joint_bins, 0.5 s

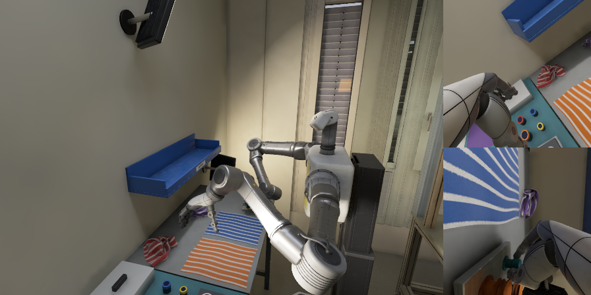R joints 80 40 -111 135 -161 110 -100, 464 -220 41, 34 -66 -67, 90 42 4, 10, tips 16 33 134, 17 70 135, 7 48 68, -11 46 60. L joints -1 85 23 133 77 -82 41, 489 465 315, 0 0 -100, -100 0 0, 104, tips 9 10 133, 25 -112 135, 7 -113 135, -11 -113 131. Torso joints 752. Base. Camera 159 1179 831, 31 -91 -28, -95 -32 -1

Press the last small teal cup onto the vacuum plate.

128 128 128 128 128 128 128 78 126 115 128 127 140 128 127 128 135 128 127 134 128 128 129 128 128 128 128 255 128 128 128 128 128 128 128 128 128 128 128 128 128 128 128 128
